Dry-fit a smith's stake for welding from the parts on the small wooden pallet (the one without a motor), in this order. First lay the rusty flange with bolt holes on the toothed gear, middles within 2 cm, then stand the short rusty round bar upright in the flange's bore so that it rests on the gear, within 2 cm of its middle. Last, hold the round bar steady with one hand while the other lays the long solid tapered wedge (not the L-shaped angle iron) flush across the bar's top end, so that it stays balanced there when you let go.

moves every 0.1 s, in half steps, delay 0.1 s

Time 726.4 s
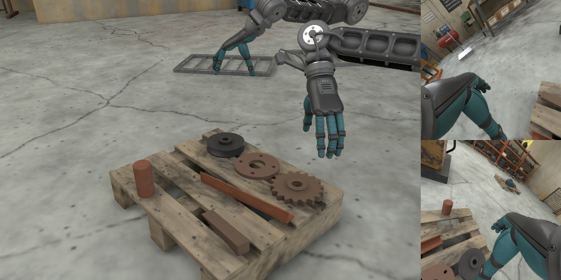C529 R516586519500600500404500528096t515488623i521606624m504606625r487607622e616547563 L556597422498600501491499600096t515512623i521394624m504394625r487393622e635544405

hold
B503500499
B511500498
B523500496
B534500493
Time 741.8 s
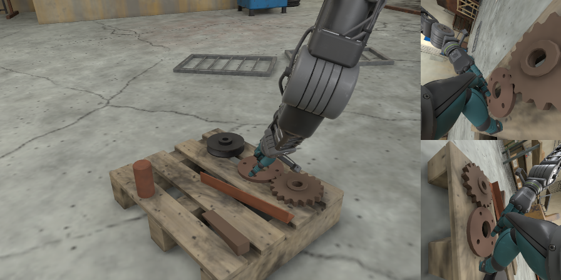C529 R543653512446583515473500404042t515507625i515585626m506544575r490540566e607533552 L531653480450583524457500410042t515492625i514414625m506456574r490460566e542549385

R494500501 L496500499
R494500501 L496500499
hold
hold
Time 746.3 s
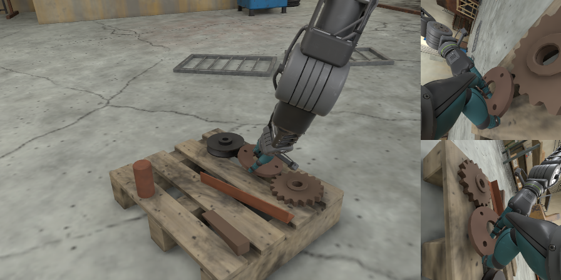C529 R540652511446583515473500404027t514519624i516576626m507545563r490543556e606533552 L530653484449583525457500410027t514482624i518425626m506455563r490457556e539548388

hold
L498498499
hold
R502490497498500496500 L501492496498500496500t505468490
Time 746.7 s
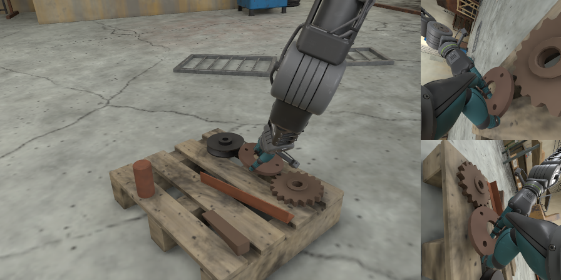C529 R541652511446583515473501404026t514519624i516577626m507545563r490543556e607532553 L530652484450583525456500410027t514482624i518425626m506455563r490457556e538548388

R508480488495500489500 L509482487495500489500
R518476474493500485500 L520476470494498484500
R528480459493496485500 L532482454494496484500e482480463
R540490445495492487500 L546492440495492487500e509492451
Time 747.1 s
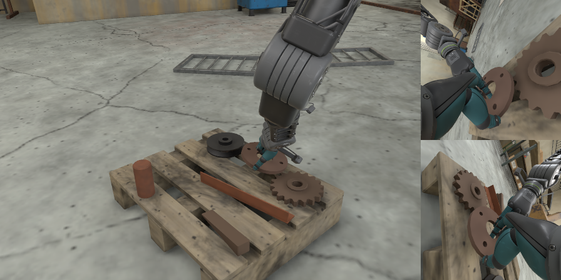C529 R543649507453587513474500404026t513519624i516577626m507545563r490543556e606531557 L533649480456587522457501410027t516482624i518425626m506455563r490457556e532544386

R547498438495490489500 L556498432495488489500e528498444
R551500436497490491500 L559502431497488491500e542502442
R549500439497490491500t506532490 L557502435498488492500e549500442
R542500442496488492500 L551502436498488492500e550498445
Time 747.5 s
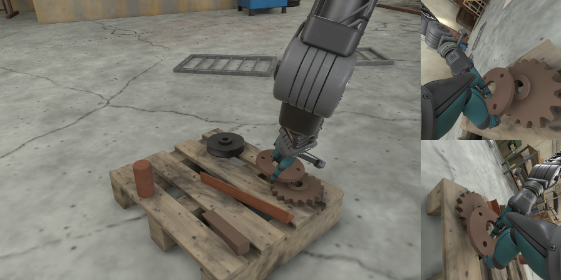C529 R555649492460591507482499402026t513519624i516577626m507545563r490543556e606531556 L547650465462591516465502406026t516482624i518425626m506455563r490457556e540543372

R539502442496488492500 L550502437497488493500e551496447
R534506450497492493500 L542506446497490493500e549498461
R525512466498494496500 L532514461499492494500e542502478
R515518481498496496500 L517520478
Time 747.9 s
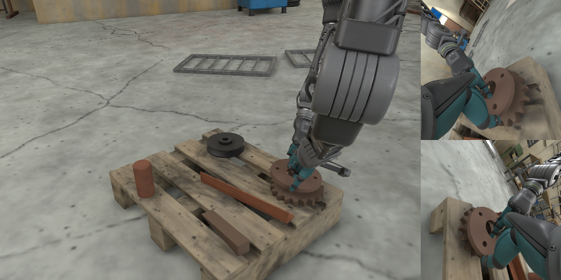C529 R561650482463593503488498401026t513519624i517577626m507545563r490543556e605533554 L555651454465593512471502404026t515482624i518425626m506455563r490457556e547543365

R505522496 L506524495
R498522503 L499524502
R499522502 L497524501
R501518498t507532490 L499520497
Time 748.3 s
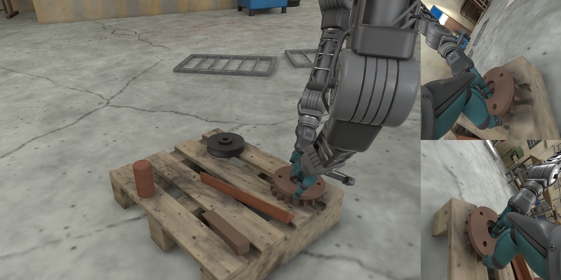C529 R562656481464593502490498401026t513519624i517577626m507545563r490543556e602537551 L557657453466593512472502404026t515482624i518425626m506455563r490457556e554545365

hold
Lt506468491
L502504497
hold
R503504499t504517497i501482497 L501508496t503483497i500519496
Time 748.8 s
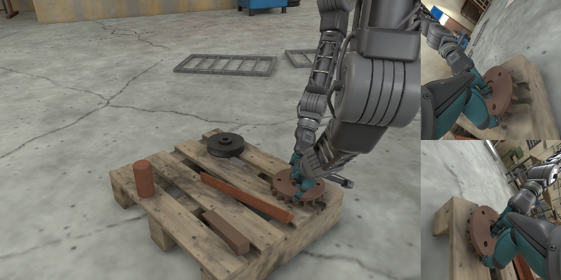C529 R562657481464593501490497401027t513519624i516576626m507545563r490543556e601538550 L557658453466593512472502404027t515482624i518425626m506455563r490457556e557546366

Rt500501500i500500501 L501506496t499500500i500500501
Rt500498500i500502500 Lt500502500i500498500
Rt501496500i501504500 Lt501504500i501496500
R500502500t502489499i501510499m500499503r500499502 Lt501510500i501490500m500501503r500501502
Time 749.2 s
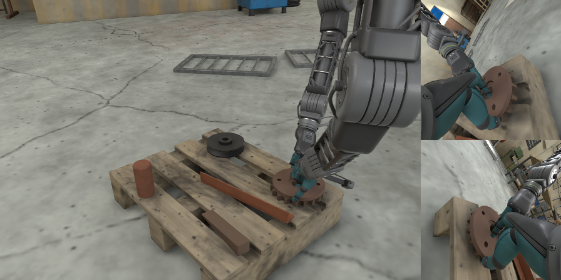C529 R563658481464593501490497401030t512516624i515578626m507545563r490543556e601538549 L557658453466593512472503404030t514484624i517423626m506455563r490457556e557546366

Rt502489500i500513500m500500506r500499505 Lt501510500i500487499m500500506r500501505
R499490502t501493500i500512499m500500506r500499506 L501492498t500506500i498487499m500500506r500501505
R496470502t501499500i500502499m500500506r500499506 L500468500t500501500i498498499m500500506r500501506
R491454513i499496500m500499505r500499505 L486452488i498503500m500501505r500501505
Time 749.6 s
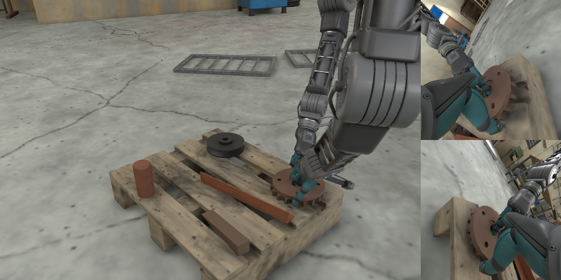C529 R563656481464593501489497401047t515506624i516591625m507544569r490541561e602536551 L557657453466593512472502404046t515494624i516410625m506456569r490459561e554544364

R479446527t500501500 L468448473m500500504r500501504
R475450534m500500502 L460452466i500502500
R477462530i500499500r500500501 L464462471r500500501
R485476521 L478476483
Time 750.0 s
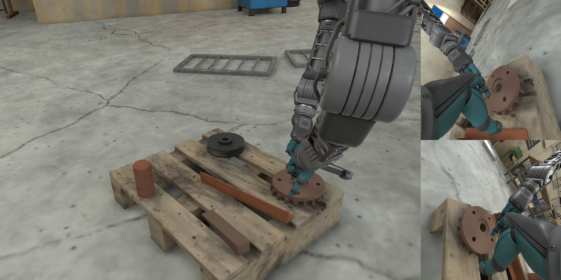C529 R558645486464593501489497401043t515507624i515587625m507544574r490541565e601531563 L551646447466593512473502404043t515493624i515414625m506456574r490460566e546536356

L493490493
hold
hold
hold
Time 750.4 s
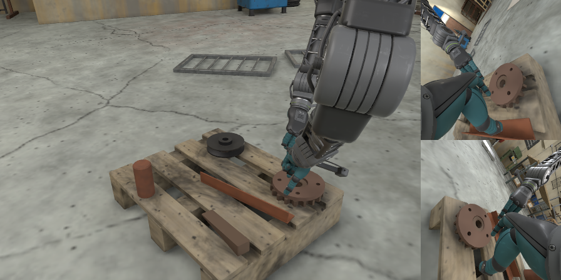C529 R557643488464593501489497401043t515507624i515586625m507544574r490541566e601530564 L549644446466593512473502404043t515493624i515414625m506456574r490460566e545535355

hold
hold
hold
R503500499
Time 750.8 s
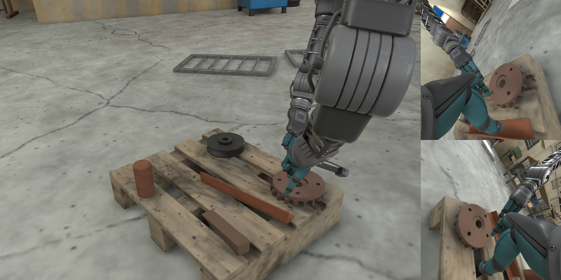C529 R557643488464593501489497401043t515507624i515586625m507544574r490541566e601530564 L549644446466593512473502404043t515493624i515414625m506456574r490460566e545535355

hold
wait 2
Li500499500m500500501
Lt500504501i502494501m499500512
Lt500511500i505490501m498490532
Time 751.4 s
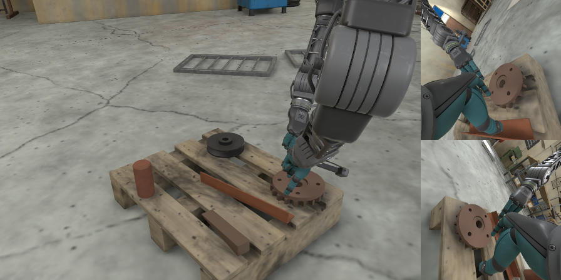C529 R558643488464593501489497401043t515507624i515586625m507544574r490541566e601530564 L549644446466593512473502404044t515493624i515413625m506456575r490460566e545535355

Lt500516499i506485499m499461546
Lt500514498i506490499m501441536
Li504492498m502457516
Lm501476501
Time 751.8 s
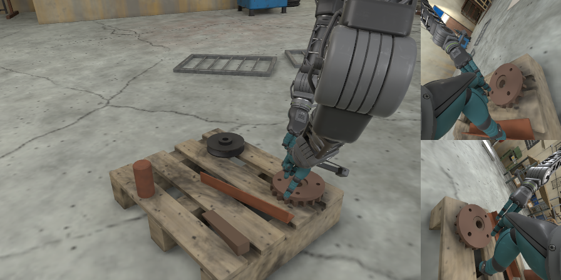C529 R558643488464593501489497401043t515507624i515586625m507544574r490541566e601530564 L549644446466593512473502404092t515510624i523397625m505409626r490460566e545535355

Lm500490499
Li500499500
hold
hold
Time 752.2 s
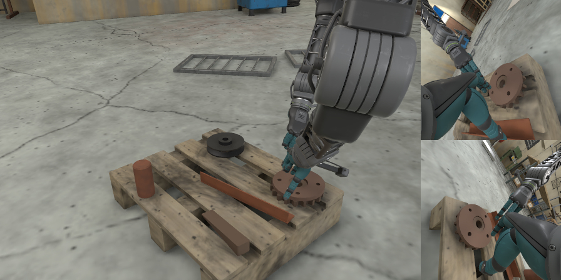C529 R558643488464593501489497401043t515507624i515586625m507544574r490541566e601530564 L549644446466593512473502404096t515512623i524394624m506394625r490460566e545535355

Rt500499501i501502501m499500503
Rt500494501i503508501m499502518
Rt500487500i505511500m498521540
Rt500484499i506515498m500544544
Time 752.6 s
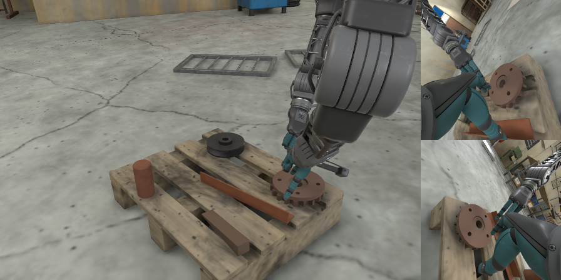C529 R558643488464593501489497401050t515503625i517592626m506544587r490541566e601530564 L549644446466593512473502404096t515512623i524394624m506394625r490460566e545535355

Rt500488498i506512498m501553530
Rm502537511
Rm501522501
hold
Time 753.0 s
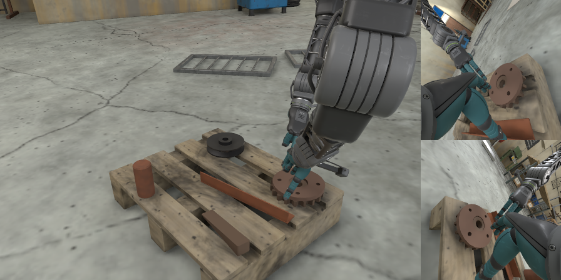C529 R558643488464593501489497401096t515489623i524606624m506599627r490541566e601530564 L549644446466593512473502404096t515512623i524394624m506394625r490460566e545535355

Rm500505499
hold
R497498501500502500500t500505501i500495501m500495499 L496498499500498500500t500495501i500506501m500505500
R476488503498512496500 L478486497502490501500
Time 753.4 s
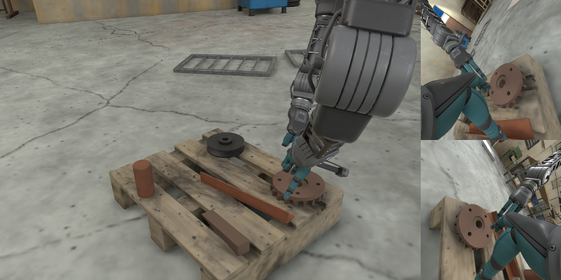C529 R558643488464593501489497401096t515488623i524606624m506606625r490541566e601530564 L549644446466593512473502404096t515512623i524394624m506394625r490460566e545535355

R451476508495522494500i500496501m500496500 L457472492504478501500t500494502i500502501m500501501e510486478
R424466511492532490500 L434460491508468503500t500499500i500501500m500502500e519482469
R406462513489540488500i500499500 L415452493511460502500i500501500e525484471
R396464511486546485500 L407452495513454499500t500501500i500501500e523488477
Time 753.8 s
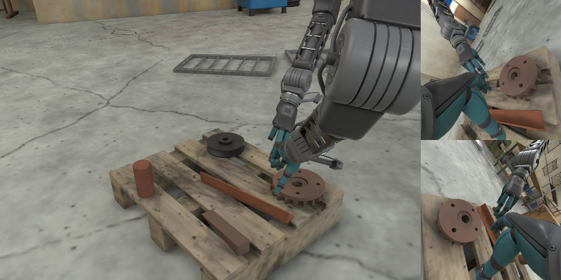C529 R546638490471595503471494405092t515493624i524601626m506601625r490541566e601530565 L538637444463592509491506401092t515506625i524400626m506398625r490460566e548533351

R392470509485546487500 L400458497514452497500i500497499e517494485
R391476508483546486500 L398462501515452496500e511500495
R389480507480546486500 L397466502517452492500e501502503
R388484504479546488500 L395470505520452489500e494504508
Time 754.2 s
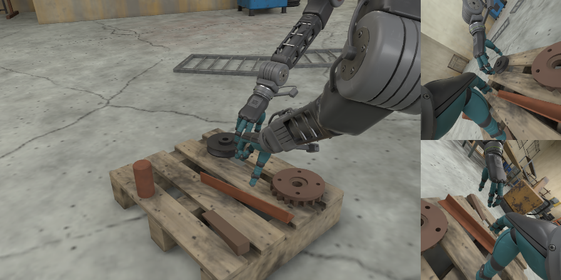C529 R523632492482598500439489422092t515493624i524600625m506601625r490541566e597534564 L517628443463593505527516405091t515507625i523403627m506400625r490460566e551531348

R388488504477546487500 L392472506521450487500e488508514
R388492501475546488500 L392474506521450483500e480510518
R389494499473544489500 L393478507522452481500e475510522
R390496498472544488500 L391480510526452479500e469512527
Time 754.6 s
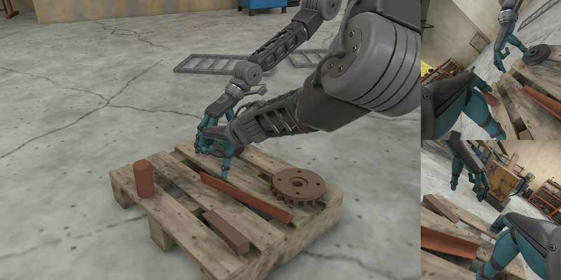C529 R496630491490598485413484454092t515493624i524600625m506601625r490541566e588544553 L491622445473596509565525428091t515507625i523403627m506400625r490460566e546533352

R389498497469544489500 L392482513527452478500e466512532
R390504495468544490500 L392486513529452476500e461512539
R391508493466542489500 L392492516531452473500
R395514487465540488500 L396500521532454471500
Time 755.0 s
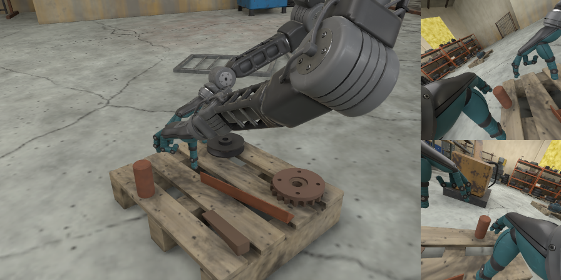C529 R475630489491594467402485484092t515493624i524600625m506601625r490541566e580551544 L471619447483596520587524458091t515507625i523403627m506400625r490460566e540535357

R399518482464540490500 L402506527532456471500
R412526476465538491500 L414514533532460471500
R427532472468534490500 L432522536530464474500
R446532473474526492500 L450524531525470478500
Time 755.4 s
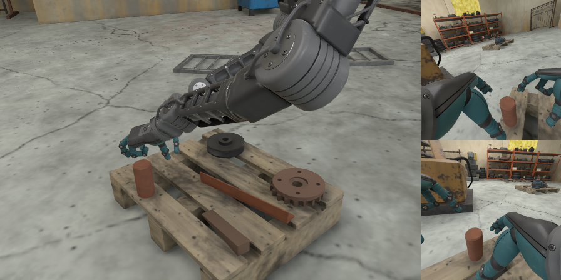C529 R454635484486583446401494515092t515493624i524600625m506601625r490541566e564556532 L450621454494591540599509493091t515507625i523403627m506400625r490460566e531538370

R463524480482518495500 L468520526518478484500
R482514490489510498500 L483510515510488492500e489502527
L497504505e497500508
R501502498
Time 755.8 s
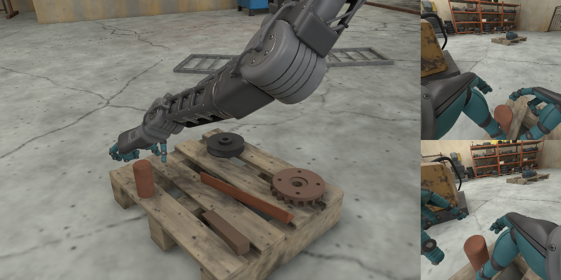C529 R447639480482576438404500527092t515493624i524600625m506601625r490541566e553556527 L444624459497586550600500507091t515507625i523403627m506400625r490460566e526539380

hold
hold
L498500499
hold
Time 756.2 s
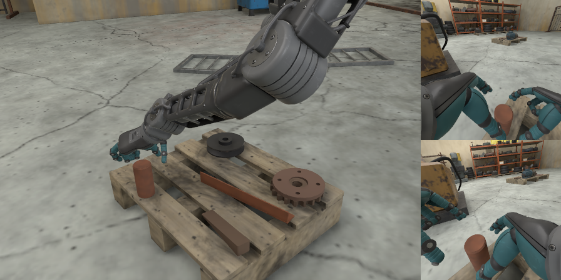C529 R447639479482576438404500527092t515493624i524600625m506601625r490541566e553556527 L444625459497587550600500507091t515507625i523403627m506400625r490460566e527539380

L501502498
hold
L501500498
hold
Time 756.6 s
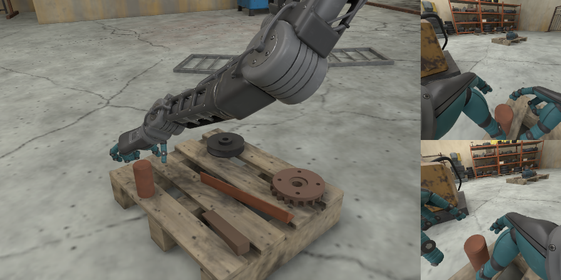C529 R447639480482576438404500527092t515493624i524600625m506601625r490541566e553556527 L445625459497587550600500507091t515507625i523403627m506400625r490460566e527539380

hold
R495518494t500514500i500488500m500488500 L494520508t500489500i501505499m500512500
R491536484 L490540515
R488540482t500510500i500490500m500489500 L491548520t500491499i500505498m500510500
R489538480t500508500r500500499 L493544522t500499499i500506499
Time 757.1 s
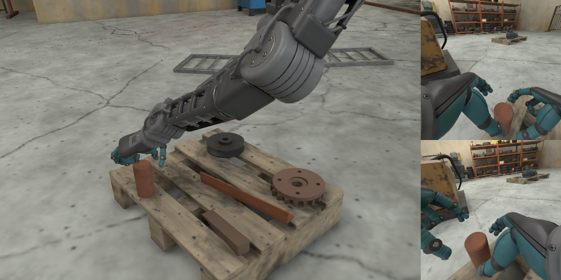C529 R446644477482576438404500527069t515506624i524589625m506590625r490541566e545556527 L443630460497587550600500507073t515497625i524408626m506410625r490460566e526541388

R491536477t500501500r500499500 L495540521t500497500i500503500
R494534474t500499500 L498538521i500501500m500501500
R494530474r500500501 L498536521t500490500i500503500m500505500r500500499
R492526480 L499532519t500497500i500501500m500502500r499500500
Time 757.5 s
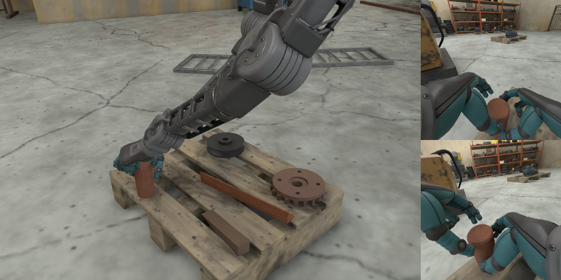C529 R444650473482576438404500527064t515508624i524587626m506587625r490540566e536554526 L442638464497586550600500507067t515494625i524411626m506413625r490460566e526543398

R494516491 L499518512t500502500i500501500m500499500r500500501
L499506504r500500501
hold
hold
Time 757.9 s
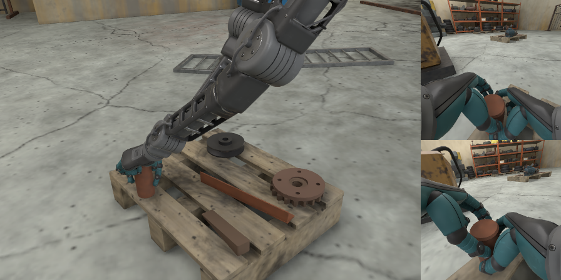C529 R443654471482576438404500527065t515507624i524587626m506587625r490540566e528552523 L442642467497587550600500507064t515493625i524413626m506414625r490460566e525543407

hold
hold
R500498500
L501498503
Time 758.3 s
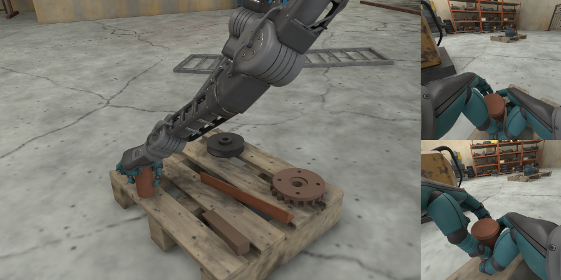C529 R444654470482576438404500527065t515507624i524587626m506587625r490540566e528552523 L442642467497587550600500507065t515493625i524413626m506413625r490460566e525543407

hold
hold
hold
hold
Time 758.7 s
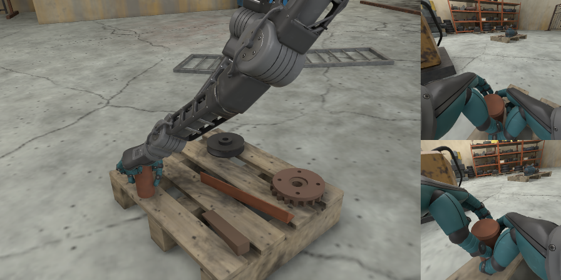C529 R444654470482576438404500527065t515507624i524587626m506587625r490540566e529552523 L442642467497587550600500507065t515493625i524413626m506413625r490460566e526543407

R500500500t500512500i500489500m500488500 L497500501t500489500i500511500m500512500
R503498499 L497500501
Rt500511500i500489500m500488500 L497498501t500489500i500511500m500512500
Rt500497500i500487500m500498500 Lt500503500i500513500m500512500
Rt501509499i499494499m500493498r500500499 Lt500501500i500501500m500501500
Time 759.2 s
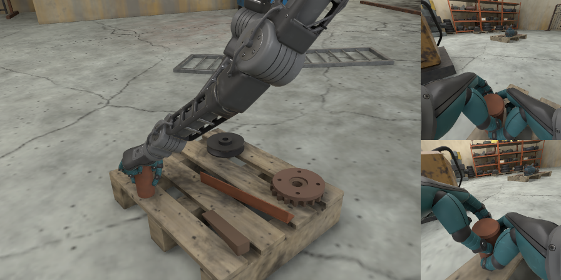C529 R444654470482576438404500527048t515514625i524577626m506578626r490540566e530552523 L442642467497587550600500507048t515487625i524424626m506425626r490460566e525542407

Rt502524495i498490497m500488496r500500497 Lt501486498i499504499m500504498r500500498
Rt503537491i498488496m500486495 Lt503469495i499506498m500506497r500500497
Rt503534491r500500497 Lt503464492i498514496m500513495r500500497
Rt503533491i498482496m499481495r500500497 Lt503468493i498516496m500515495r500500497
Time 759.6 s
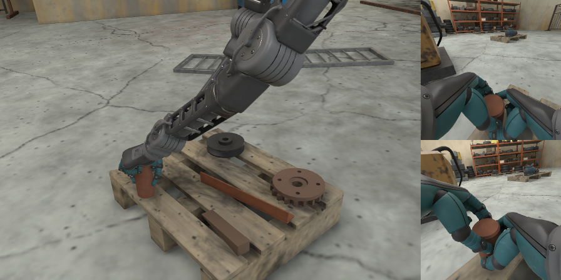C529 R444654470482576438404500527046t515516624i524576625m506577625r490540564e530552523 L442642467497587550600500507046t515487625i524426626m506427625r490460564e525542407

Rr500500497 Lt503466492i498519495m499519494r500500497
Rr500500497 Lr500500497
Lt503465491r500500497
Rr500501497 Lm500517494r500499497
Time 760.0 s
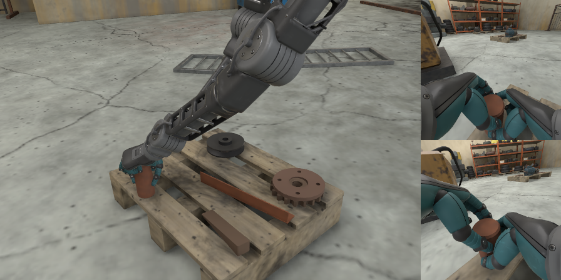C529 R444654470482576438404500527045t515516624i524575625m505577625r490540560e530552523 L442642467497587550600500507044t514487625i524428625m505428625r490460561e525542407

hold
hold
Rt502533491r500501498 L498498499r500499498
R501490498 L498488499
R500480500 L498478499
